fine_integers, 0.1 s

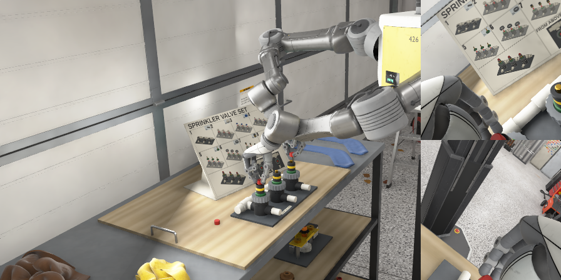R 385 -249 167, 0 0 -100, -60 80 0, 11, tips 16 35 134, 25 62 135, 7 62 135, -11 46 60. L 572 -139 142, 0 0 -100, -42 91 0, 11, tips 16 -35 134, 26 -64 135, 7 -61 135, -11 -47 60. Base. Camera 1190 1162 741, -32 -90 -30, -93 35 -7
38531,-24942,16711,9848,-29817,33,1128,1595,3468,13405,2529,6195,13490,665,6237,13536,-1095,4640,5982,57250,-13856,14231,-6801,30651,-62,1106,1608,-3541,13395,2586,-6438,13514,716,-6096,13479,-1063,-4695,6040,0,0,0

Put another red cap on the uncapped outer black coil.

38564,-25169,16469,9846,-29823,27,0,1594,4524,13123,2478,5798,13382,682,5734,13337,-1093,4586,6059,57259,-13847,14195,-6802,30654,-60,0,1608,-3941,13345,2536,-6238,13464,716,-5946,13429,-1062,-4703,6043,-3,-2,3
